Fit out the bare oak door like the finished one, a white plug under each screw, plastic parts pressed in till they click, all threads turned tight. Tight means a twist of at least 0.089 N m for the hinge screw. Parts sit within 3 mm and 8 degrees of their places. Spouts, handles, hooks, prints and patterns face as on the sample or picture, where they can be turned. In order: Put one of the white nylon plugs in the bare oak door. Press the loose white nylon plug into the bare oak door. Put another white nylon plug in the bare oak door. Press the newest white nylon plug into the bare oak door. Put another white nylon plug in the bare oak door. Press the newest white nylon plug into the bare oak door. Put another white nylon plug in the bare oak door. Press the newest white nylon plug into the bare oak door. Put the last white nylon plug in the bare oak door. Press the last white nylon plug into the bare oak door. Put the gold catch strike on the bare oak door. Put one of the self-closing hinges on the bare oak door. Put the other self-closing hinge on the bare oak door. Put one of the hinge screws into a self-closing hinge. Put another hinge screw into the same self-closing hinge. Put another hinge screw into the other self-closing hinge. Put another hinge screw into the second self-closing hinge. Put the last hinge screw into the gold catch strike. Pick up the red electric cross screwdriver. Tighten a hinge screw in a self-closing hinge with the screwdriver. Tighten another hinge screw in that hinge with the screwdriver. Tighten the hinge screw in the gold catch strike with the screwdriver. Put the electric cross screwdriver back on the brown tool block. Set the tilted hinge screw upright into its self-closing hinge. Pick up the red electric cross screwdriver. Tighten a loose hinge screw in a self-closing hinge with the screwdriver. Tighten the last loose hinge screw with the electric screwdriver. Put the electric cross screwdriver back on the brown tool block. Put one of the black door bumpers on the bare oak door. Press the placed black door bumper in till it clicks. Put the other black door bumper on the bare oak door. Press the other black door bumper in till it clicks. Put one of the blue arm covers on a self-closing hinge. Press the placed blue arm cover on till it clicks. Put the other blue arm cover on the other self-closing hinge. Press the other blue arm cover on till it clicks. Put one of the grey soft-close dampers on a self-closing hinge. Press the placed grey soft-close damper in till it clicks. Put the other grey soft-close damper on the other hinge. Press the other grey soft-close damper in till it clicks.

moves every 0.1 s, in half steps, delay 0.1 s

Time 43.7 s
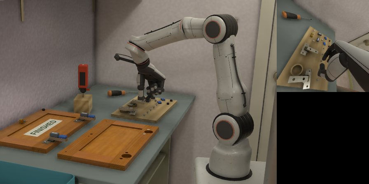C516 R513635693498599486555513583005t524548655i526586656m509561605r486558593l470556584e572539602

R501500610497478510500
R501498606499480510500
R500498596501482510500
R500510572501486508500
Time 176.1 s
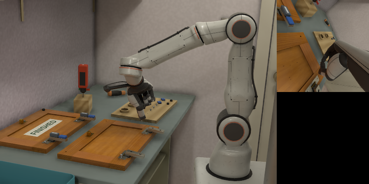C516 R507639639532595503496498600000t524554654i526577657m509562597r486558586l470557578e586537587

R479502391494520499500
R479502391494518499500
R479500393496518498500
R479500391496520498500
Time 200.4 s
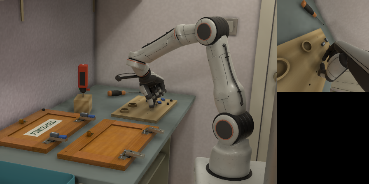C516 R523646705533594493519500598003t525549654i525584657m509562606r486557594l469555585e566542609

hold
Ri501495500
Rt500503500i500495500
Rt500503500i500495500
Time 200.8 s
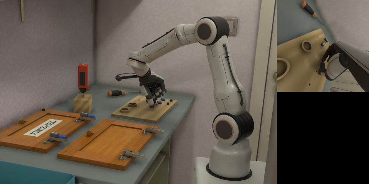C516 R523646705533594493519500598000t525553654i526579657m509562606r486557594l469555585e566542609

Rt500503500i500495500
Rt500500499i500498499m500500499r500500499
Rt500501498i500498498m500500496r500501496l501501497
Rm500499495r500500496l501501496
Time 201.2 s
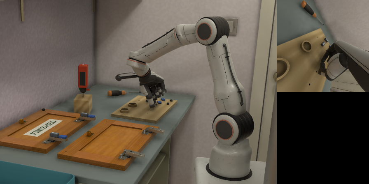C516 R523646705533594493519500598000t524554655i526577658m509562605r486557594l469555585e566542609

Rt501504499i501497499m500500495r500500496
Rm500500496r500501496l500500497
hold
hold
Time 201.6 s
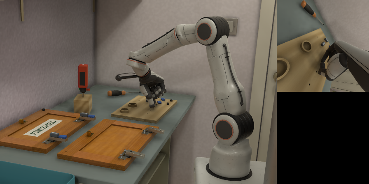C516 R523646705533594493519500598000t524553655i527577657m509562599r486557589l470556580e566542609

R502498498m500501498l501501499
R502494498
R500488498
R500484500
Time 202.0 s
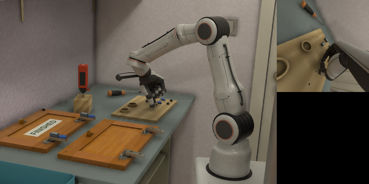C516 R523646704533594493519500598000t525554655i527577658m509563597r486558587l470557579e566542608

R502482500
R502482498
R499478492
R499478484
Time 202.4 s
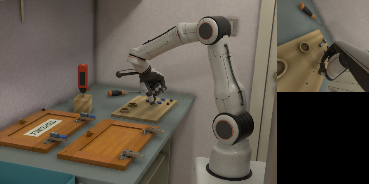C516 R523642704533594493519500598000t525554655i527577658m509563597r486558587l470557578e567542607

R497484468500502500500
R496494452
R492498434500504498500
R491500416500506498500
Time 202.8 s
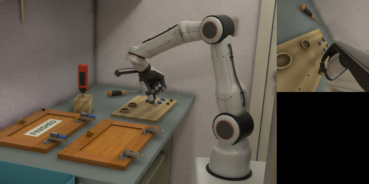C516 R522639696533594493520500598000t525554655i527577658m509563597r486558587l470557578e570540604

R490500405500506500500
R489500397498506500500
R487498393498508500500
R487500393496508500500
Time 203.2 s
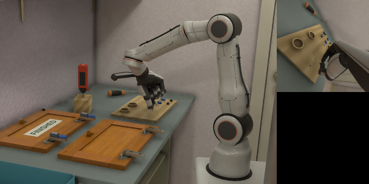C516 R520640676533594493525499597000t525554655i527577658m509563597r486558587l470557578e574538596

R487500395496506500500
R489500395496506498500
R489500395496508498500
R487500399496508500500
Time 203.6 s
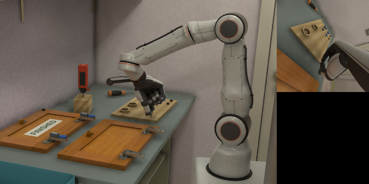C516 R518640656533594492528498596000t525554655i527577658m509563597r486558587l470557578e579537591

R488500409496506500500
R491500422496504498500
R493500442496504498500
R495500460496504500500
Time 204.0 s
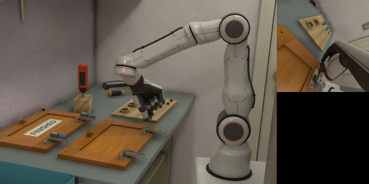C516 R516640635533594491532498595000t525554655i527577658m509563597r486558587l470557578e581537588

R496504478
R499506490
hold
R502502500
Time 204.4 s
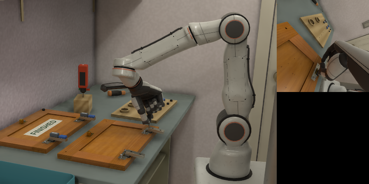C516 R515640630532594489534499594000t525554655i527577658m509563597r486558587l470557578e580537588

hold
R500500500
hold
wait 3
R500500496
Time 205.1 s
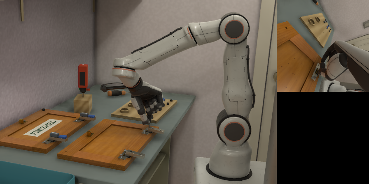C516 R515641630532594488534500594000t525554655i527577658m509563597r486558587l470557578e580537588

R499502492
R499504490
R499504490
R499504494
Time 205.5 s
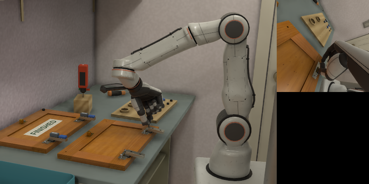C516 R515641628532594489534500594000t525554655i527577658m509563597r486558587l470557578e580537588

hold
R502502500
hold
hold
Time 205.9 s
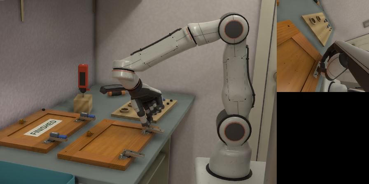C516 R515642628532594488534500594000t525554655i527577658m509563597r486558587l470557578e579537588

hold
hold
R500500500
R500504500
R500506500
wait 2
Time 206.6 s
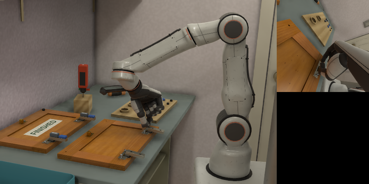C516 R514643628532594488534500594000t525554655i527577658m509563597r486558587l470557578e579537588

hold
R500500502
R498502502
R498504500
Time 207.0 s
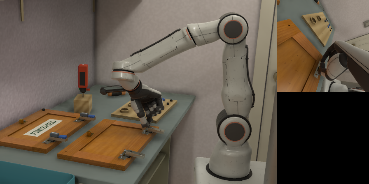C516 R514643628532594488534500594000t525554655i527577658m509563597r486558587l470557578e579537588

hold
R500498500
R500492500
hold
hold
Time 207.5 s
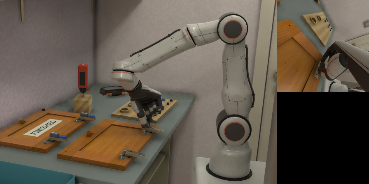C516 R514643628532594488534500594000t525554655i527577658m509563597r486558587l470557578e579537588

Ri500498499r499500499
Ri500498499
Rt500501500
R502496500t500499500i500501499m500499502r500500501l501499501
Rt499495500i499506500m500500503r500498504l501498504
R508494497t499493500i498509500r501497505l501498504
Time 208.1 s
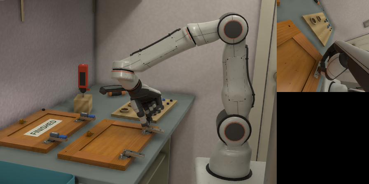C516 R514642628532594488534500594000t525556654i527575656m509562597r486558586l470557579e579537588

R512494497i499508500m499500503r500498504l500499504
R510496497m499500503r500500503
Rm500500503l500500502
Rm500500503r500501502
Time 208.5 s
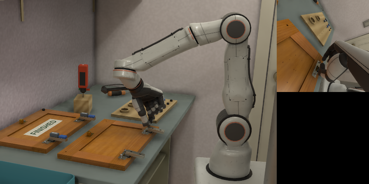C516 R516641627532594489534500594003t524549654i526584656m509562601r486556592l470555583e581537588

Rm500500503r500501501
Rm500500503
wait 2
R502496504
R503492512500498500500
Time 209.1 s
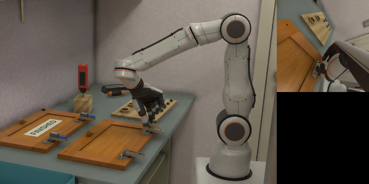C516 R516641627532594488534500594003t524549654i526585656m509562605r486557594l470555585e581537588

R505492532500492502500
R509496553500486502500
R515500577500480502500
R518500593500476502500
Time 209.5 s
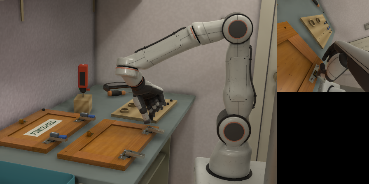C516 R517640634532594490529501596003t524549654i526585656m509562605r486557594l470555585e583537588

R521498601502474502500
R519498601504474504500
R519498601504474504500
R519498601504474502500
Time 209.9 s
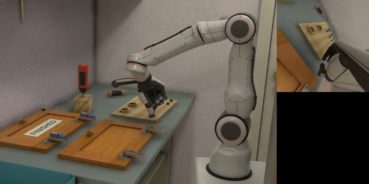C516 R520641655532594495511502599003t524549654i526585656m509562606r486557594l470555585e587537587

R519498601504474502500
R519500601504472502500
R519500601504472502500
R519498601506474499500
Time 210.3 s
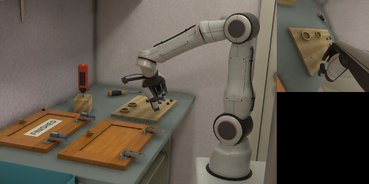C516 R524641677532595501491502600003t524549654i526585656m509562606r486557594l470555585e587537588

R519498601506474499500
R519498601504474500500
R518498597504474500500
R518498591506476499500
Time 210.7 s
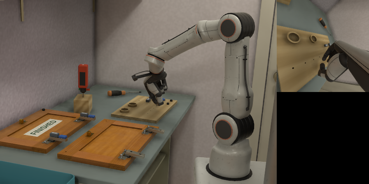C516 R527641699532594507472502596003t524549654i526585656m509562606r486557594l470555585e583537593

R514500573506480499500
R510502551504486500500
R504508528
R503516510502496502500
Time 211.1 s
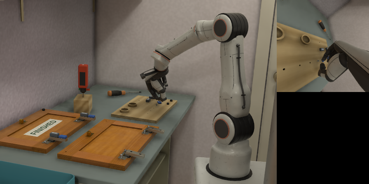C516 R530641715532594513458501591003t524549654i526585656m509562606r486557594l470555585e580538600

R500512502
R500504500502500500500
hold
hold
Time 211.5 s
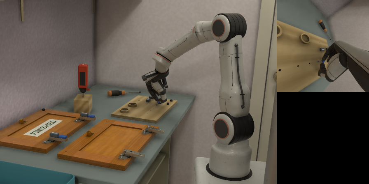C516 R530643717531594514457501590003t524549654i526585656m509562606r486557594l470555585e579538601

hold
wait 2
R494504495
R485508491
R485514491
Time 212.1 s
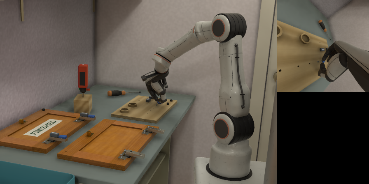C516 R530643717531594515457500590003t524549654i526585656m509562606r486557594l470555585e579538601

R489516493
hold
hold
R500498500
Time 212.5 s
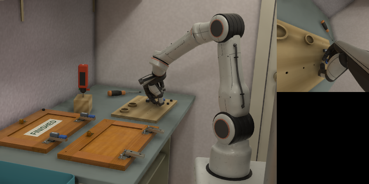C516 R527647715531594515457500590003t524549654i526585656m509562606r486557594l470555585e577539602

hold
Rt500502500i500498500
Rt500505500i500496500
Ri500496500
Ri500495500
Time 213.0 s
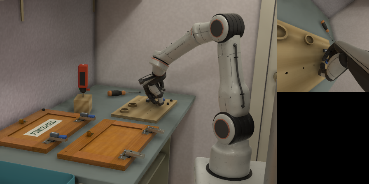C516 R527647716531594515457500590000t524552654i526582656m509562606r486557594l470555585e577539602

Rt500503500i500495500
Ri500495500
Rt500503500i500495500
Rt500500499i500499499
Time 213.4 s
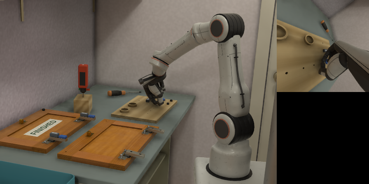C516 R527646716531594515457500590000t524555655i526578657m509562605r486557594l470555585e577539602

Rt501501498i501498498m500500497r500501497l500501497
Rt501503498i501497498m500499495r500500496l501500496
Rr500500496l501501496
Rm500500496r500501496l501501497
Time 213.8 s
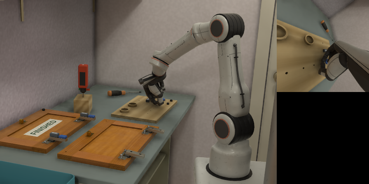C516 R527646716531594515457500590000t524554654i527577656m509561602r486557590l470556581e577539602

Rm500501497
R500498498m500501497r499501498l500501498
R500496498
R500494498
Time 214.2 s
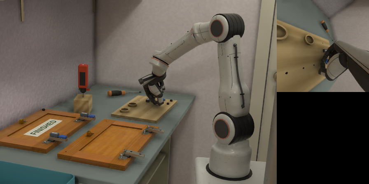C516 R527646715531594515457500590000t524554654i527577657m509562598r486558587l470557579e578539602

R500490500
R500484500
R502480498
R502480496
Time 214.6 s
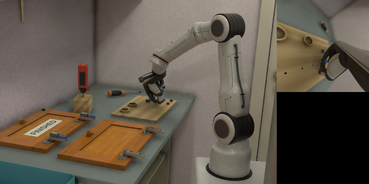C516 R527644716531594515457500590000t524554654i527577657m509562597r486558587l470557578e578538601

R497480492
R491480487500498500500
R482484473500494500500
R475494460498490500500
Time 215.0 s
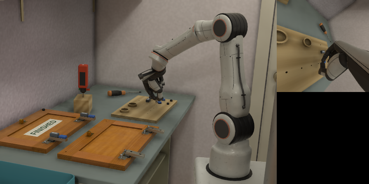C516 R526640713531594515456500590000t524554654i527577657m509562597r486558587l470557578e579538599

R463500443498488502500
R452500430498486502500
R447498418498482502500
R442498413498480502500
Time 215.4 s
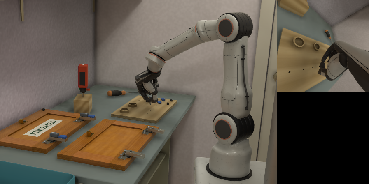C516 R517640701529594518447500585000t524554654i527577657m509562597r486558587l470557578e582537594

R440500411498480502500
R438500409496480502500
R440500409496480500500
R440500411496480500500
